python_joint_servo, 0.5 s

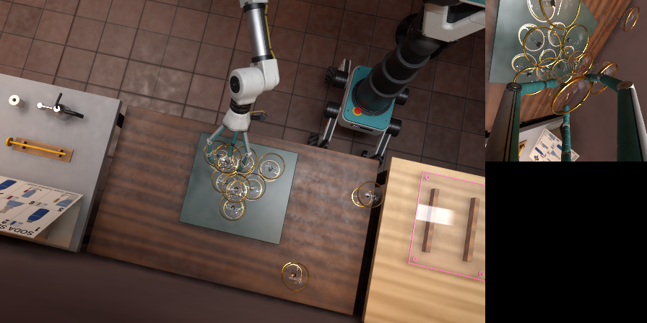R joints 67 90 -88 115 51 -38 46, 584 -531 238, 64 -2 -77, 77 -2 64, 71, tips 0 -27 199, 42 25 200, -42 25 200. Torso joints 442. Base. Camera 780 -413 1517, -16 -5 -99, -28 96 -1
arm.servo_j([1.165, 1.578, -1.541, 2.002, 0.886, -0.662, 0.803])
arm.gripper.move(0.071)
arm.move_thumb(0.000, -0.027, 0.199)
arm.move_index(0.042, 0.025, 0.200)
arm.move_middle(-0.042, 0.025, 0.200)
torso.move(0.442)
base.move(0.000, 0.000, 0.000)

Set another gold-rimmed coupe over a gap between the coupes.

arm.servo_j([1.161, 1.576, -1.544, 2.000, 0.879, -0.657, 0.808])
arm.gripper.move(0.090)
arm.move_thumb(0.000, -0.035, 0.200)
arm.move_index(0.051, 0.030, 0.200)
arm.move_middle(-0.051, 0.030, 0.200)
